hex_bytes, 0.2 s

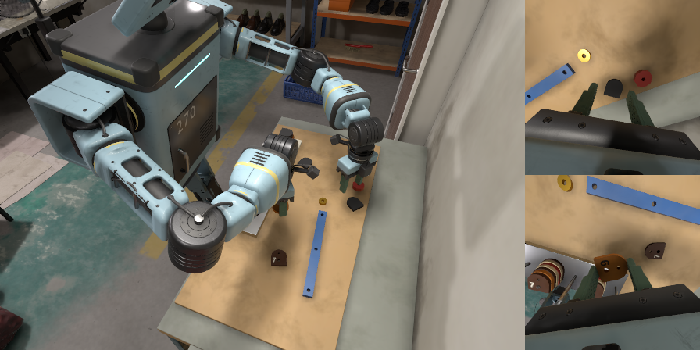R 25 719 556, 0 100 0, 19 0 -98, 50. L 247 747 648, -2 100 0, 86 1 52, 53. Base. Camera 840, -3 73 68, 100 4 0

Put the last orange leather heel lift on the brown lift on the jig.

6AA6CA8088018103D79E86F58609337ED80289084D800800800
